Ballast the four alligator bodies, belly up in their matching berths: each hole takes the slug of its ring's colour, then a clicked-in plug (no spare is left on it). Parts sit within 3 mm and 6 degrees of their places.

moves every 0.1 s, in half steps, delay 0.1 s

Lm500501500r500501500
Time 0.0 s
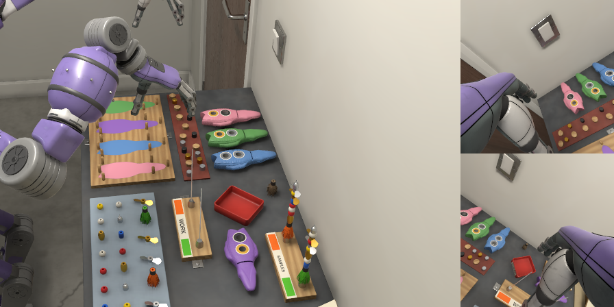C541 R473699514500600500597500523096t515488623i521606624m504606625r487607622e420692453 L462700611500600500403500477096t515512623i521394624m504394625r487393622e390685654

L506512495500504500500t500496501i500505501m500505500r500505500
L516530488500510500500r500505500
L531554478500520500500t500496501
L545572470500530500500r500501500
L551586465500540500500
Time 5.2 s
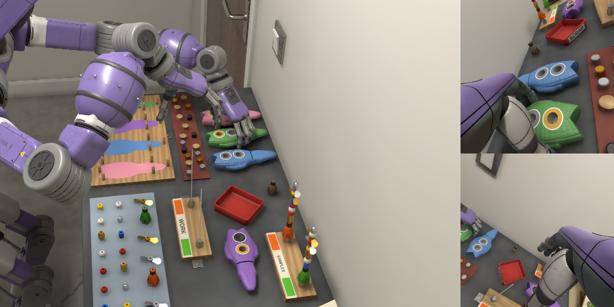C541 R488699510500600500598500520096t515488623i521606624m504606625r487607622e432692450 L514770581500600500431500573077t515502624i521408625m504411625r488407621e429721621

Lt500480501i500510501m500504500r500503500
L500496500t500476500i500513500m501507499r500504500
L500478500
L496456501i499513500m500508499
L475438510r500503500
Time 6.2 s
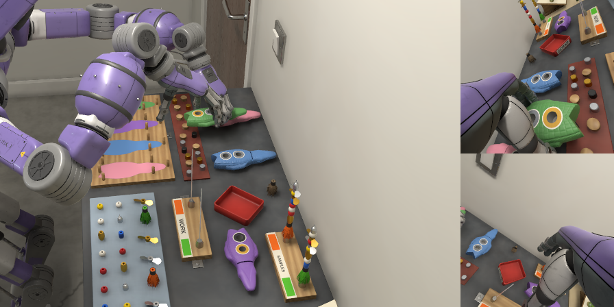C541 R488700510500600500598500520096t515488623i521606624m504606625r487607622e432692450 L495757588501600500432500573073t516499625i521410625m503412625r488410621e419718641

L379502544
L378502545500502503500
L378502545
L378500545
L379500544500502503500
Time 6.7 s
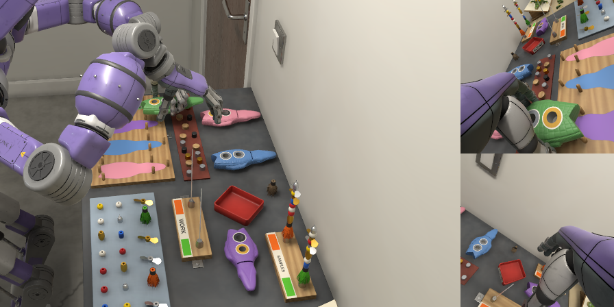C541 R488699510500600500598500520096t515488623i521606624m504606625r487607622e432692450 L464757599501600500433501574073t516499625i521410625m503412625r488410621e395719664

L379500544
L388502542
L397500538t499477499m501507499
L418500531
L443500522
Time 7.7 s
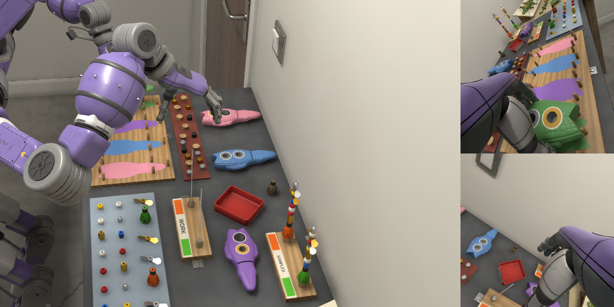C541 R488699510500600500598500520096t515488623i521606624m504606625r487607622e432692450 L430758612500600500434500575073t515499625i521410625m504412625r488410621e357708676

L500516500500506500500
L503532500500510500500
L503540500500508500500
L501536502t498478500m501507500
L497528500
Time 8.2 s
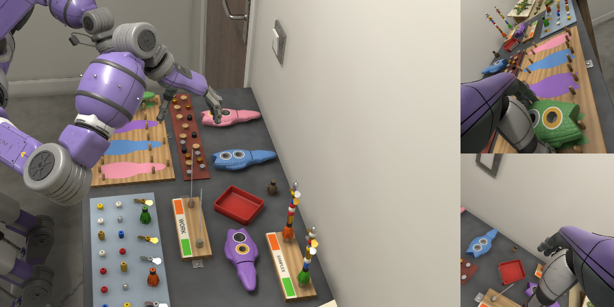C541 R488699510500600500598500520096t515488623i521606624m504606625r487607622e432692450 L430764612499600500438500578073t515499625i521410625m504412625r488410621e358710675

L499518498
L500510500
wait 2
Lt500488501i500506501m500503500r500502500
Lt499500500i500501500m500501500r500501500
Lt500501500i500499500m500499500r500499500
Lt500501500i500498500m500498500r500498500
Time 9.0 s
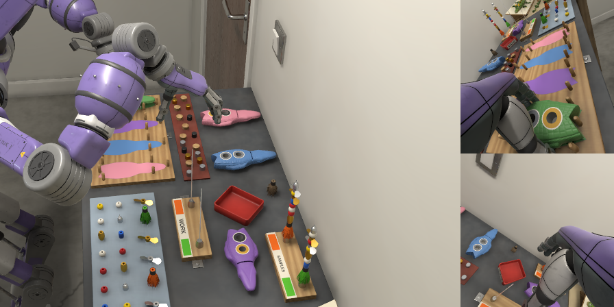C541 R488699510500600500598500520096t515488623i521606624m504606625r487607622e432692450 L430767612500600500438500578075t514500624i521410626m504411626r488410621e358711675

Lt500501500i500498500m500497500r500497500
Lt500502500i500497500m500497500r500496500
Lt500503500i500497500m500497500r500496500
Lt501501500i500496500m500495500r500495500
Lt501499500r500497500
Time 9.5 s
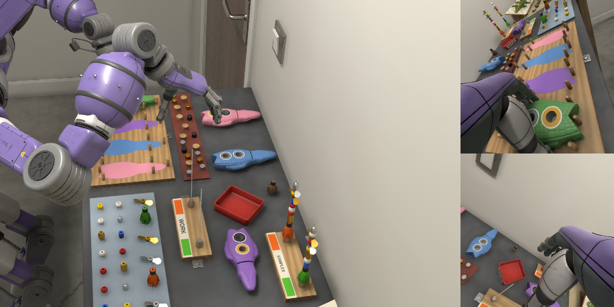C541 R488699510500600500598500520096t515488623i521606624m504606625r487607622e432692450 L430768612500600500438500578083t514504624i521406626m504407626r488405621e358711675

hold
L500486500
L500460500
L516438498502504499500e514488502
L543428494502510496500e544498498
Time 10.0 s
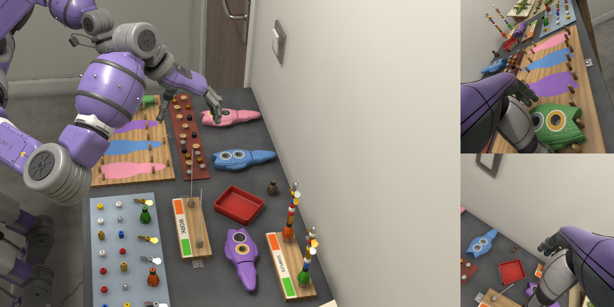C541 R488699510500600500598500520096t515488623i521606624m504606625r487607622e432692450 L430762612500600500438500578084t515503624i521403626m504404626r488403621e357710675

L581440490505516493500e587514490
L614470487507520492500
L633492485507522489500
L636500485506524488500
L639500485507526487500
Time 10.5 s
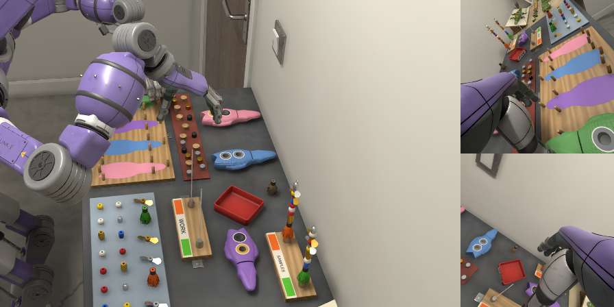C541 R488699510500600500598500520096t515488623i521606624m504606625r487607622e432692450 L456753609507600504451500587084t515503624i521403626m504404626r488403621e380714671

L639502485506526485500e613510437
L637502487506526485500e607498429
L637502487506526485500
L633508487504524486500
L623518488503520488500
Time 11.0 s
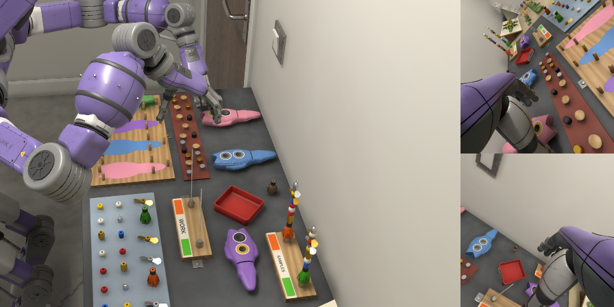C541 R488699510500600500598500520096t515488623i521606624m504606625r487607622e432692450 L492752605519598505473500596084t515503624i521403626m504404626r488403621e409717654

L593530493503514490500
L553546496504510492500
L520546502502506493500
L505528503
hold
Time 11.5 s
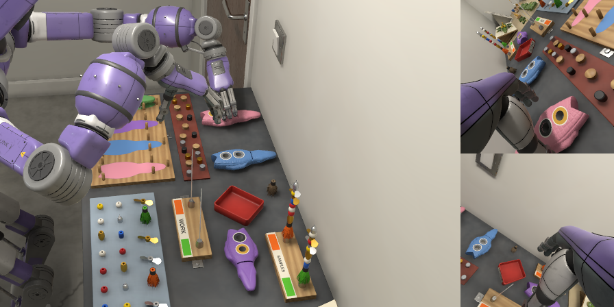C541 R488699510500600500598500520096t515488623i521606624m504606625r487607622e432692450 L508761604525597504484500599084t515503624i521403626m504404626r488403621e424717635

hold
hold
L502520503t500503500i500498500m500497500r500498500
L505536503
L506542501501502502500t500502500m500498500
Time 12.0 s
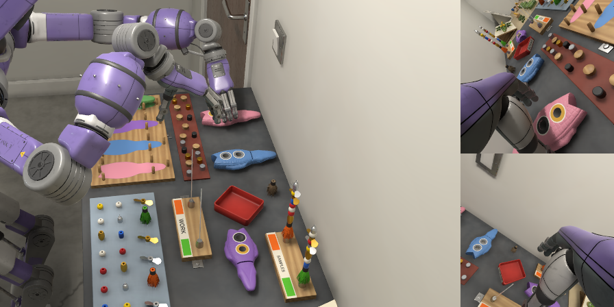C541 R488699510500600500598500520096t515488623i521606624m504606625r487607622e432692450 L509764604526597504484500599087t515504624i521402626m504402626r488402621e424718634

L502536499
L500526500
L500514500
hold
L500502500
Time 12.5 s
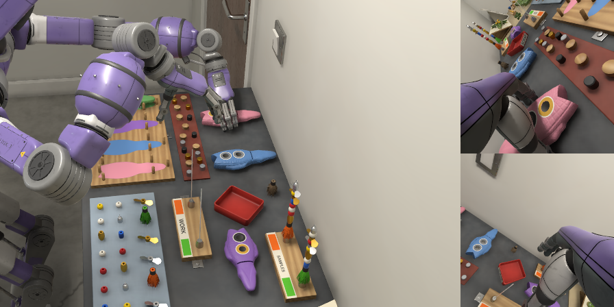C541 R488699510500600500598500520096t515488623i521606624m504606625r487607622e432692450 L509771604525597504485500599089t515505624i521401626m504401626r488401621e424721631

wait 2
Lt500495500i500504500m500504500r500505500
hold
Lt500495500i500504500m500504500r500506500
Lt500495500i500504500m500505500r500505500
Lt500495500i500504500r500506500
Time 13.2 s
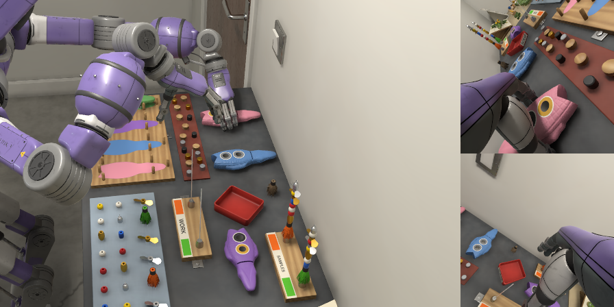C541 R488699510500600500598500520096t515488623i521606624m504606625r487607622e432692450 L509771604525597504485500599079t515500624i521406626m504405626r488407621e424721631

Lt500495500i500504500m500505500r500505500
Lt500495500i500504500m500505500r500505500
Lt500501500i500499500m500505500r500505500
Lt500496500i500501500m500501500r500502500
Lt500487500i500506500m500502499
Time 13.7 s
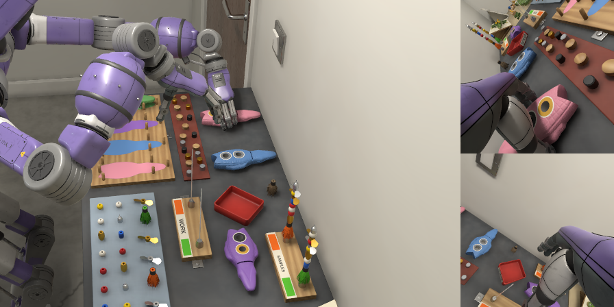C541 R488699510500600500598500520096t515488623i521606624m504606625r487607622e432692450 L509771604525597504485500599072t515497624i521409626m504411626r488415621e424721631

Lt501477499i500511500m500504499
Lt501477498i500512500m500506499r500499500
L500486500t501477498i500514500m500509499r500501500
L499464498499500498500
L489444489e491476530
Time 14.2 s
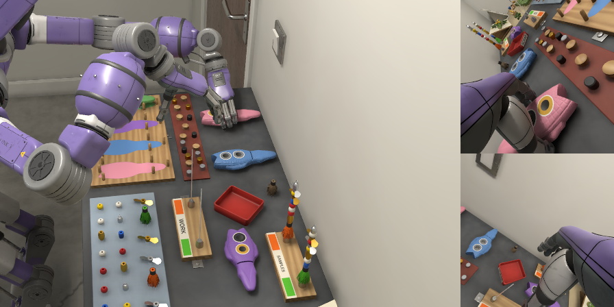C541 R488699510500600500598500520096t515488623i521606624m504606625r487607622e432692450 L509769604525597504485500599068t515493624i521410625m504411625r488415621e424721631

L469434471e479480544
L445446449500498500500e468494556
L422472429
L410494418
L405500412498500501500
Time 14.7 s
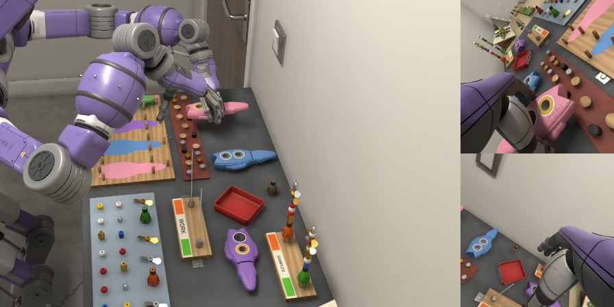C541 R488700510500600500598500520096t515488623i521606624m504606625r487607622e432692450 L497758593526596505484500599067t515493624i521410625m504411625r488416621e418719643

L406500409498498501500
L407500410e486504514
L405498412e493498508
L405498412498500501500
L404500410498498501500
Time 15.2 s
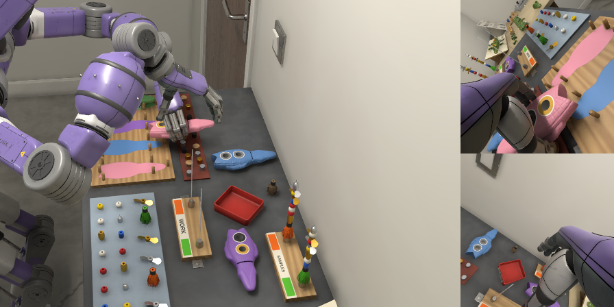C541 R488699510500600500598500520096t515488623i521606624m504606625r487607622e432692450 L473758570526596505482500598067t515493624i521410625m504411625r488416621e413721648

L407500410
L410500415
L415500421
L430500433498498501500
L446500448
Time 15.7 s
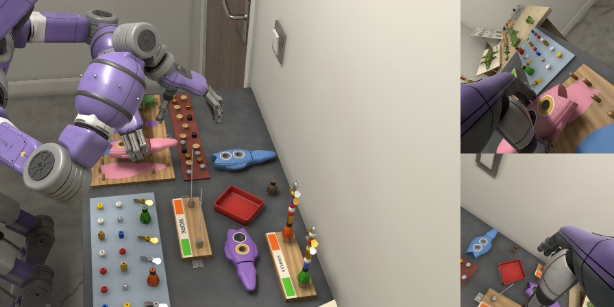C541 R488699510500600500598500520096t515488623i521606624m504606625r487607622e432692450 L450758548526597505481500598067t515493624i521410625m504411625r488416621e417724642

L468498469
L486498488
hold
hold
hold
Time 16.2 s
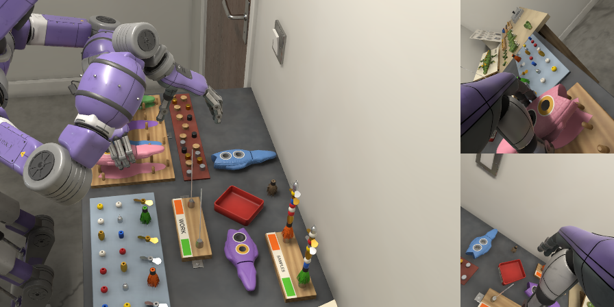C541 R488699510500600500598500520096t515488623i521606624m504606625r487607622e432692450 L444758543525597505480500598067t515493624i521410625m504411625r488416621e420726637

L504518502501500504500
L505534503503500508500
L502542503503502508500
L501538502
L500528500500500500500
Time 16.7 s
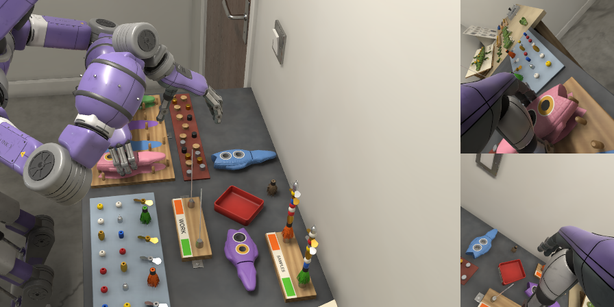C541 R488699510500600500598500520096t515488623i521606624m504606625r487607622e432692450 L444765543521598506481498598067t515493624i521410625m504411625r488416621e419729636

L500518500
L500508500
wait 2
L500500500t500489500i499507500m500504500
Lt499500500i500501500m500501500
Lt500501500i500499500m500499500r500499500
Lt500501500i500498500m500498500r500498500
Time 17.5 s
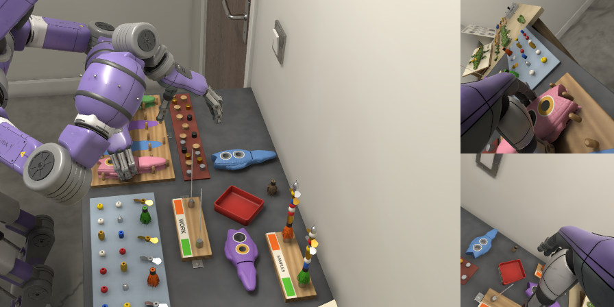C541 R488699510500600500598500520096t515488623i521606624m504606625r487607622e432692450 L444768543521598506481498598070t515495624i521409625m504411625r488416621e418731637

Lt500501500i500498500m500497500r500497500
L500500500t500502500i500497500m500497500r500496500
Lt500506500i500495500m500496500r500490500
Li500497500
Li500501500
Li500502500
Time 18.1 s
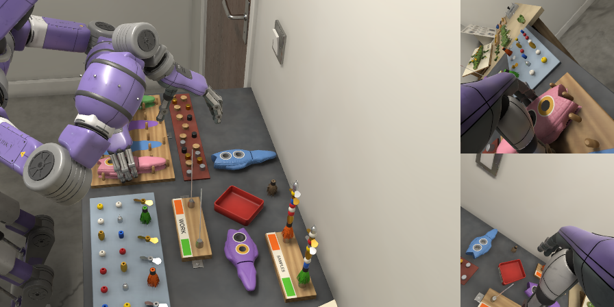C541 R488699510500600500598500520096t515488623i521606624m504606625r487607622e432692450 L444768543521597506481498598082t515501624i521404625m504405625r488405621e418731637

L500488500i500501500
L500466500e511474501
L512446503
L533432507500500497500
L565446512501500492500
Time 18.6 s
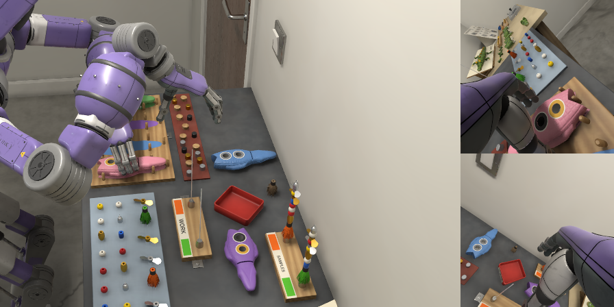C541 R488699510500600500598500520096t515488623i521606624m504606625r487607622e432692450 L446760544522597506481498598082t515502624i521405625m504405625r488405621e420727637

L596478519501500489500
L617504523501498489500
L623514523500498487500
L623514523502498486500
L622514526503500485500e514494476
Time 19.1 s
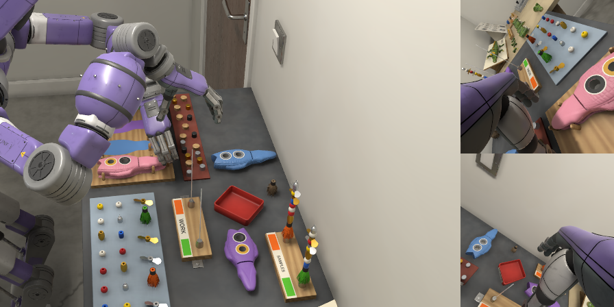C541 R488699510500600500598500520096t515488623i521606624m504606625r487607622e432692450 L473757549531595507480499598082t515502624i521405625m504405625r488405621e422722635

L621514525502500483500e518494468
L624514525502498483500e519494462
L619516521502498486500
L613514521502500486500
L593512518501500489500
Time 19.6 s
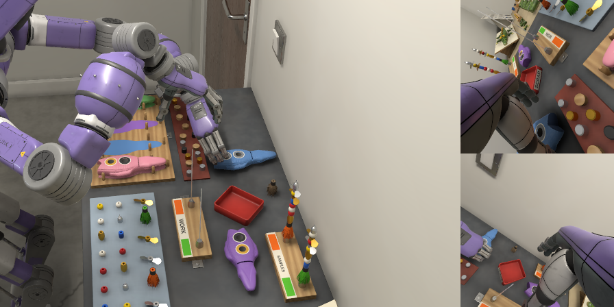C541 R488699510500600500598500520096t515488623i521606624m504606625r487607622e432692450 L505760555542590509479500598082t515502624i521405625m504405625r488405621e427721625

L570508514
L545504508
L520502502500500497500
hold
hold
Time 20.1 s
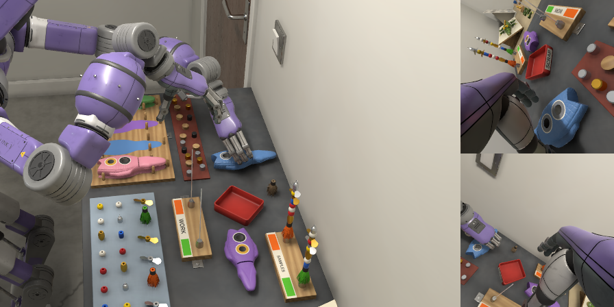C541 R488699510500600500598500520096t515488623i521606624m504606625r487607622e432692450 L518762558545589509479500598082t515502624i521405625m504405625r488405621e431720614

hold
L500520497t500503500i500496500m500496500r500496500
L500536497502500499500
L500544497
L500536500
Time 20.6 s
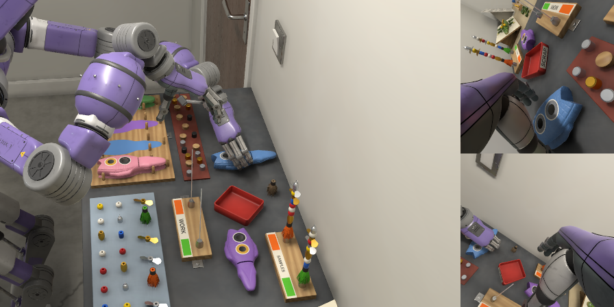C541 R488699510500600500598500520096t515488623i521606624m504606625r487607622e432692450 L518766557546588510479500598088t515505624i521401625m504402625r488401621e430722614

L500526500
L500516500
hold
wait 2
Lt500495500i500506500m500505500r500505500
hold
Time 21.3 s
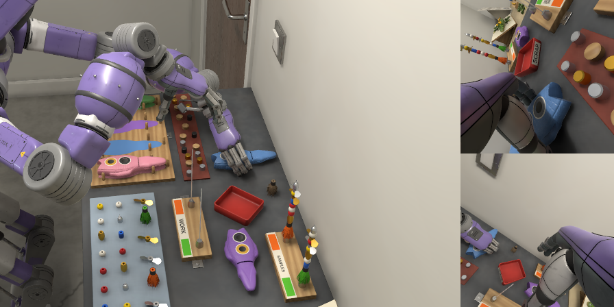C541 R488699510500600500598500520096t515488623i521606624m504606625r487607622e432692450 L518771558546588510479500598089t515505624i521401625m504401625r488401621e430725613

Lt500495500i500506500m500505500r500505500
Lt500495500i500506500m500505500r500505500
Lt500495500i500506500m500505500r500505500
Lt500495500i500506500m500505500r500505500
Lt501500500i500501500m500505500r500505500
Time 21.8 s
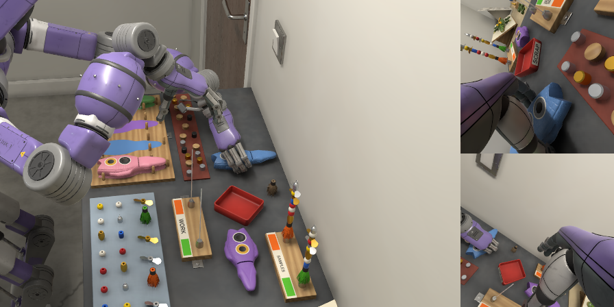C541 R488699510500600500598500520096t515488623i521606624m504606625r487607622e432692450 L518771557546588510479500598072t515497624i521410625m504409625r488409621e430725613

Lt500496500i500503500m500501500r500506500
Lt500487500i500508500m500502500
Lt500478499i500512500m500504499
L500486500t501477499i500514500m500506499
L500460500t501477498i500516500m500509499r500501500
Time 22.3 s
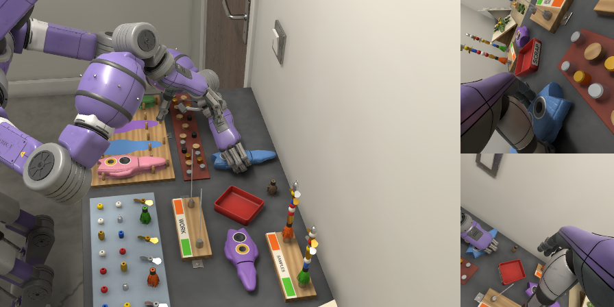C541 R488699510500600500598500520096t515488623i521606624m504606625r487607622e432692450 L518771557546588510479500598069t515495624i521411625m504410625r488416621e430725613

L484434500500504500500r500502500e501470527
L455420497498508501500e494466553
L419434497498512501500e481480576
L387466495500516500500e467500587
L367492495500518500500e458514586
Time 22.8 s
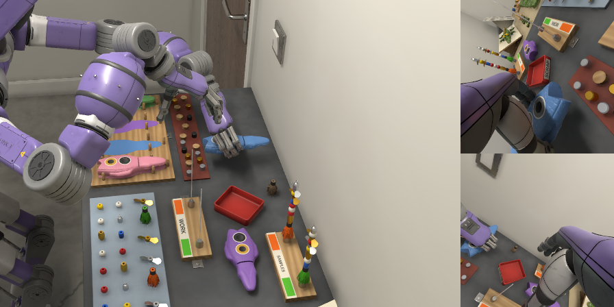C541 R488699510500600500598500520096t515488623i521606624m504606625r487607622e432692450 L510756557546588507484500599068t515494624i521412625m504411625r488418621e429719623

L361500495500520500500e457516577
L360502493500520503500e456514567
L361502492500518503500e457512559
L370502493500516503500e461510548
L392504496500512503500e469508535
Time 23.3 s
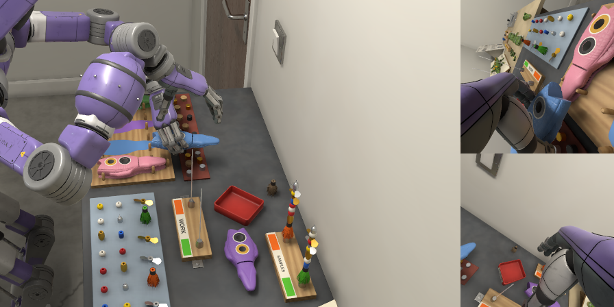C541 R488699510500600500598500520096t515488623i521606624m504606625r487607622e432692450 L475755555548588500500500600068t515494624i521412625m504411625r488418621e418723642

L429502497498508501500
L466502496
hold
L499500498501500502500
hold
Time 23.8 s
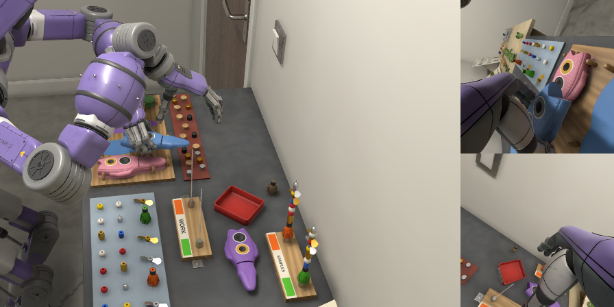C541 R488699510500600500598500520096t515488623i521606624m504606625r487607622e432692450 L459756554547588496506501600068t515494624i521412625m504411625r488418621e413724647

hold
B497499505
B491494518
L500498500 B482488537
B475482553
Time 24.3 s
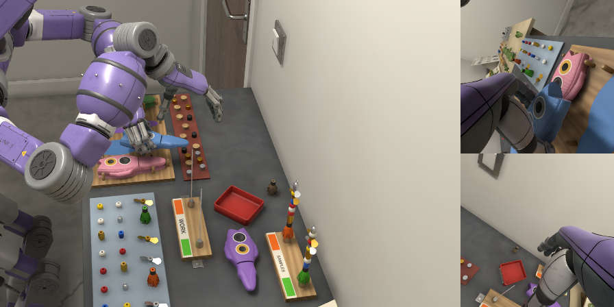C541 R488700512500600500598500521096t515488623i521606624m504606625r487607622e433692450 L458756556547588498504500600068t515494624i521412625m504411625r488418621e410724647

B470479563
B470478564
B473481556
B480486542
B489493524
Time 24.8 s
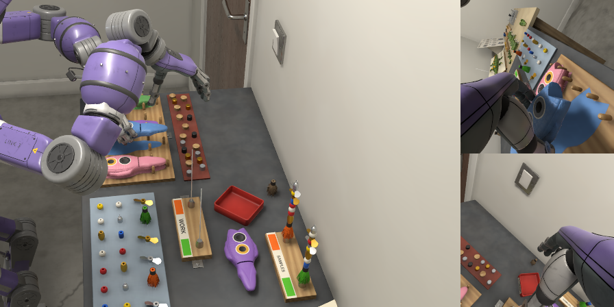C541 R480699527500600500591500541096t515488623i521606624m504606625r487607622e439692457 L442756564546588507484500599068t515494624i521412625m504411625r488418621e377724645

hold
hold
hold
hold
hold
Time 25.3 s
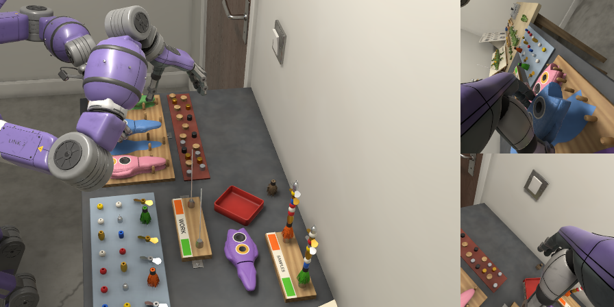C541 R479700531500600500589500545096t515488623i521606624m504606625r487607622e441692458 L439756567546588509480500598068t515494624i521412625m504411625r488418621e371724644

hold
hold
L502522499
L503544498
L502554499
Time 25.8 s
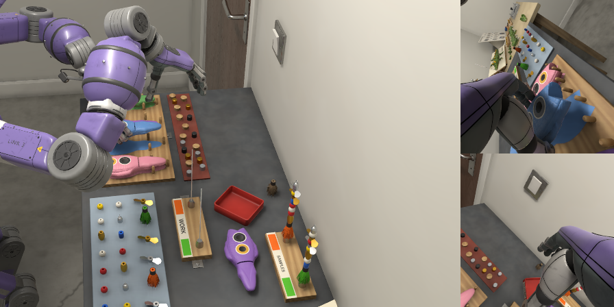C541 R479699531500600500589500545096t515488623i521606624m504606625r487607622e441692458 L439759566546588509480500598068t515494624i521412625m504411625r488418621e370725644

L502550499
L500538500
L499522498500502500500
L498508501
hold
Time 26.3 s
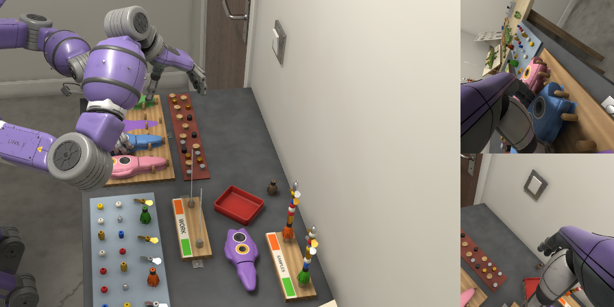C541 R479699531500600500589500545096t515488623i521606624m504606625r487607622e441692458 L440768566546588509481500598068t515494624i521412625m504411625r488418621e369730642

hold
L500504500t500482499i500511500m501506500
Lt500494500i500504500m500502500
Lt500501500i500499500m500499500r500499500
Lt500501500m500499500r500498500
Lt500501500i500498500m500498500r500497500
Lt500501500i500497500m500497500r500497500
Lt501505500i501493500m500494500r500493500
Lt501505500i501493500m500496500r500489500
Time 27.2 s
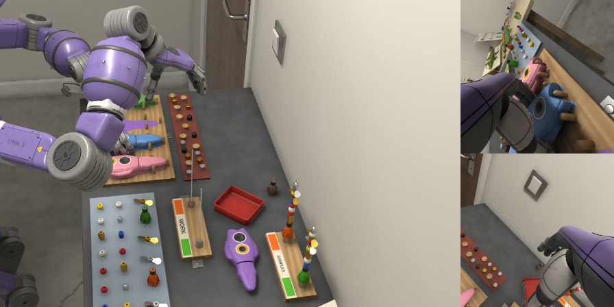C541 R479699531500600500589500545096t515488623i521606624m504606625r487607622e441692458 L439768566546588509481501598073t515498624i520410625m504409625r488415621e368731642

Lt500503500i501493500
Li501496500
L500498500t500499500
L500478500i502500500m501500500
L504454502501498502500i501501500
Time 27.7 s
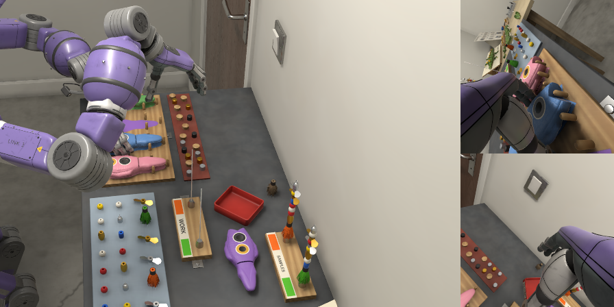C541 R479699531500600500589500545096t515488623i521606624m504606625r487607622e441692458 L439768566546588509481500598083t515502624i521402625m504405625r488405621e368731642

L521434511499486508500i500502500
L543434522495472517500i499502500
L568460538490460523500
L587490549488452527500e540478476
L593504554485448530500e541484471
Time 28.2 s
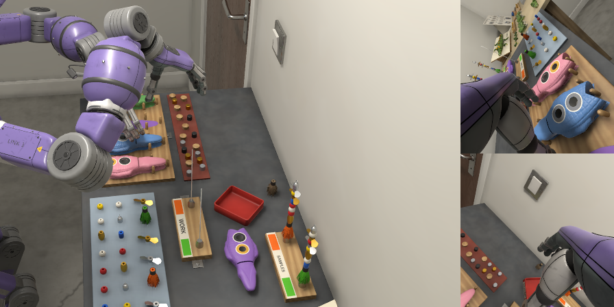C541 R479699531500600500589500545096t515488623i521606624m504606625r487607622e441692458 L447755571535593513464500593082t515501624i521405625m504405625r488404621e375723641

L592506555483446526500e541488468
L590510556480448523500e540490466
L591510558479450522500e540492461
L584508551482458516500
L566508542486470511500
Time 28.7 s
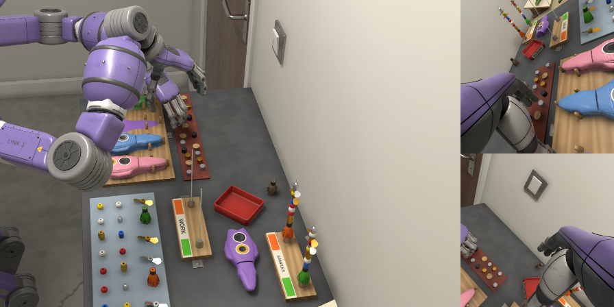C541 R479699531500600500589500545096t515488623i521606624m504606625r487607622e440692458 L470757585505600506426500567082t515501624i521405625m504405625r488404621e386720632

L538506526
L516502510497494500500
hold
L500502500502500499500
L498502501
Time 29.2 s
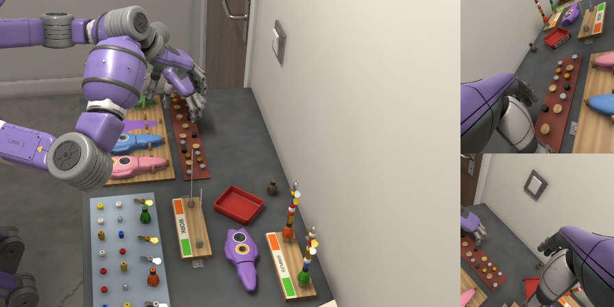C541 R479699531500600500589500545096t515488623i521606624m504606625r487607622e440692458 L479758590500600499417500556082t515501624i521405625m504405625r488404621e390719627

Lt500501500i499499500m499506499r500502500
L500500500t500505500i498495500m500526492r500517498
Lt500508500i496492500m501546471r501545481
Lt500509499i495492499m502541455r502551456
Lm502522461r502532451
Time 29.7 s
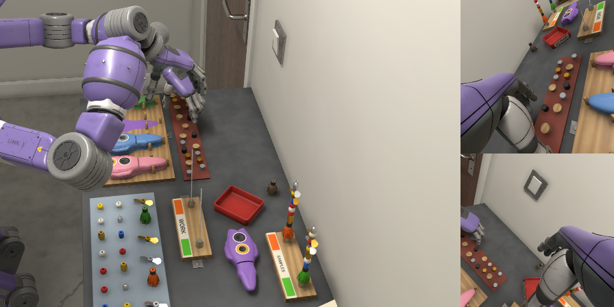C541 R479699531500600500589500545096t515488623i521606624m504606625r487607622e440692458 L479758590500600500417500556075t515506624i519399625m504435614r488428617e390719627

Lr501510470
Lm500501493
Lr500500495
hold
B501500497
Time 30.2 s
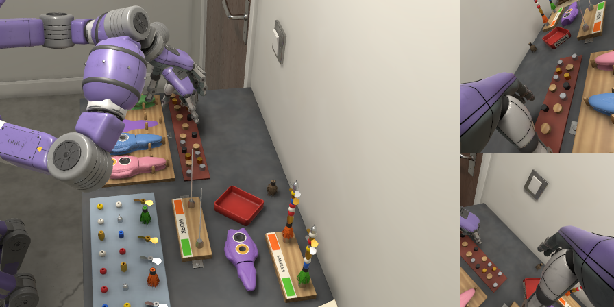C541 R479699531500600500589500545096t515488623i521606624m504606625r487607622e440692458 L479758590500600500417500556070t515512623i515396624m506456575r490460569e390719627

B505501488
B509502477
B514502465
B518502454
B522503444
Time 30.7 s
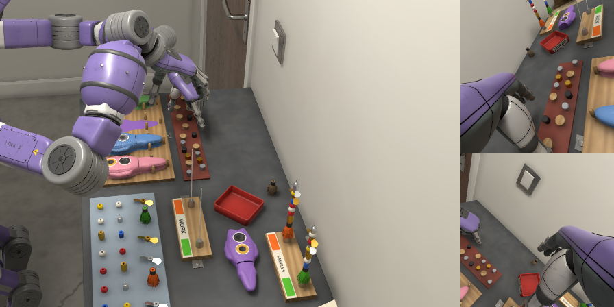C541 R481699524500600500592500539096t515488623i521606624m504606625r487607622e439692454 L485758584500600500421500561071t515512623i515396624m506457574r490460566e398719625

B525503435
B528503429
B530503424
B531503420
B531503419
